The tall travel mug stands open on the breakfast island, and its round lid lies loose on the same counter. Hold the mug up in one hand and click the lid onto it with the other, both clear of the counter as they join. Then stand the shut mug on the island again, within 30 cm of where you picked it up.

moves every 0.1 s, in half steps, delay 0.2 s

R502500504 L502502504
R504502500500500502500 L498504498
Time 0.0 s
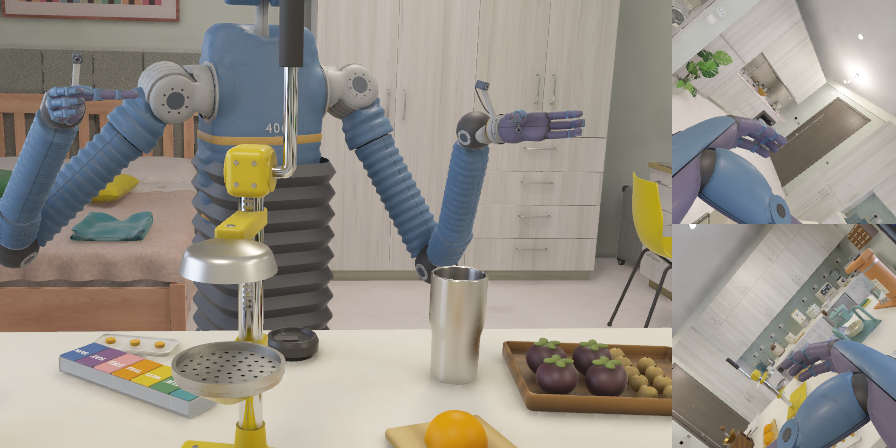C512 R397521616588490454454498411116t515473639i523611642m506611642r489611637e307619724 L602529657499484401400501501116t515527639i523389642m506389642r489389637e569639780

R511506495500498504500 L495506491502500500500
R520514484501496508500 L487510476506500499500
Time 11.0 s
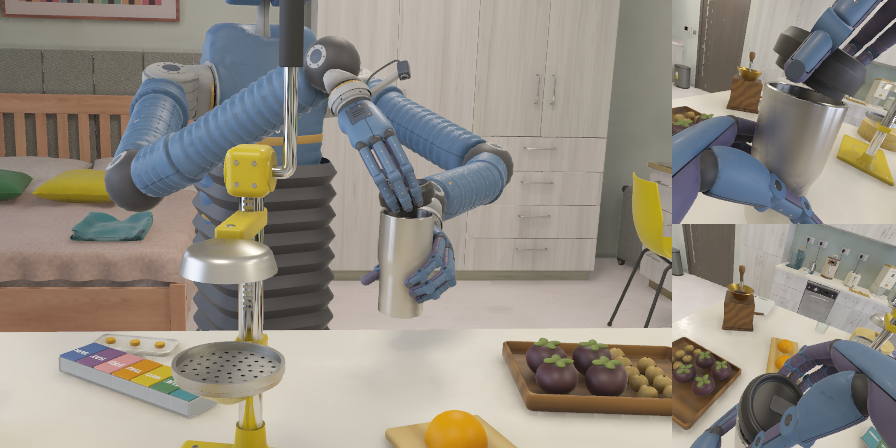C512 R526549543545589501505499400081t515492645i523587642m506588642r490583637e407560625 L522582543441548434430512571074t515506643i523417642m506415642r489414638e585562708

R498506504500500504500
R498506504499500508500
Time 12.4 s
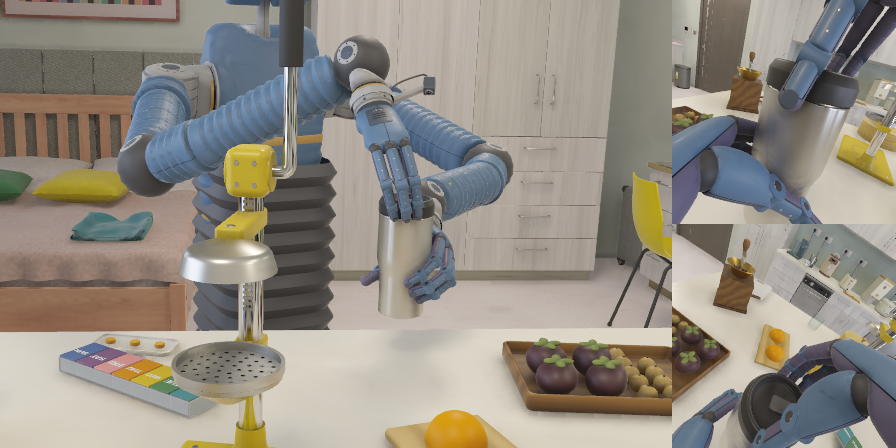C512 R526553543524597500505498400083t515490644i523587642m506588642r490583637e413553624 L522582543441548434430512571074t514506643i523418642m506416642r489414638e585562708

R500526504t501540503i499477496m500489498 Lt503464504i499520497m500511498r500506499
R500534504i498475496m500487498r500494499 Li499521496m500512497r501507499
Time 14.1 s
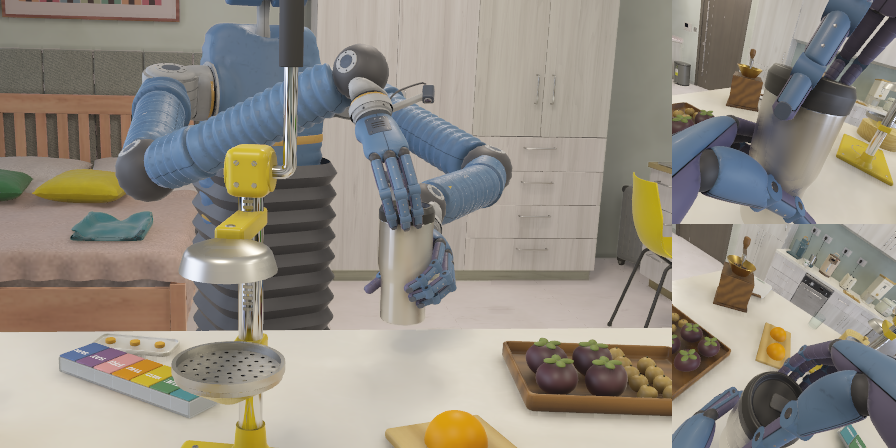C512 R526555543524597499505498400080t517493645i523587642m506588642r489582637e412554624 L522582542441546434430511571068t508499644i521417642m506415642r489411637e585563708

R504492502t499512502i499490499
Ri499491499m500496499r500499500
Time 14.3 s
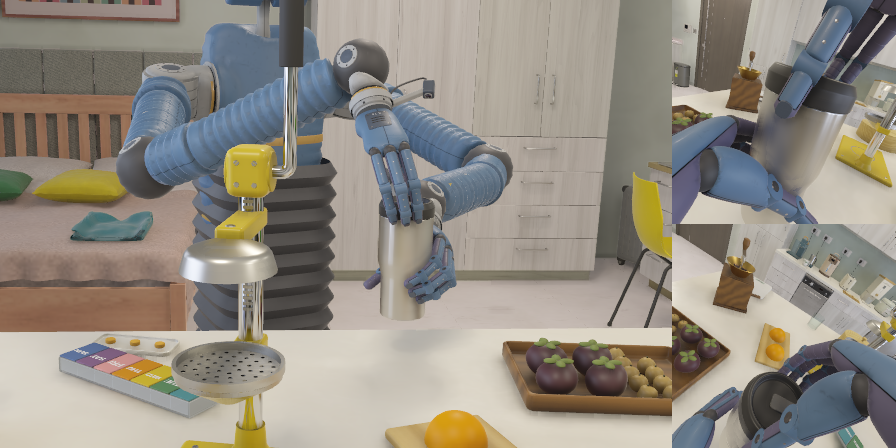C512 R526553543524597499505498400079t516494645i523587642m506588642r489582637e413554625 L522581542441547434430511571068t510499645i521417642m506415642r489412637e585563708

R502498504t500513502i499492499 Lt502466501r500506500
Rt501512502
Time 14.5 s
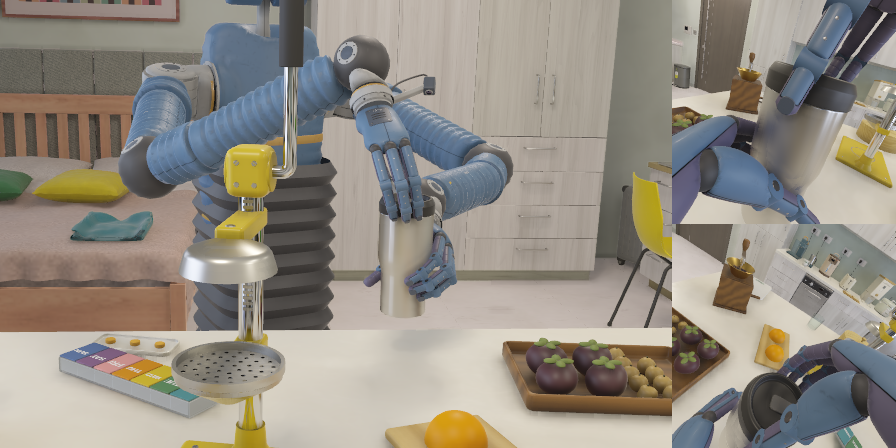C512 R527553543524597500505499400080t516492645i523587642m506588642r489582637e414553625 L522581543441547434430512571068t511498645i522416642m506415642r489412637e585562708

hold
Rm500496500
R502498504t500507502i500496500m500498500r500499500 L502504504
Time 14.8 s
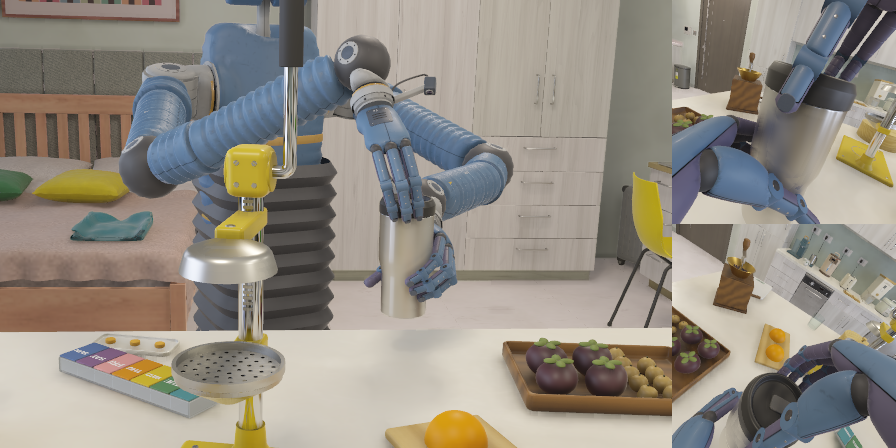C512 R527553543524597500505499400082t516491644i523588642m506589642r489583637e414553625 L522581543441547434430512571069t510499644i522416642m506414642r489411637e585562708

R502502504t499500500i500499500m500499500r500499500
R500504504t500499501i500501500m500500499r500501500 L500506504
R500504504t500500499m500501500 L500506504t501466502r500506500
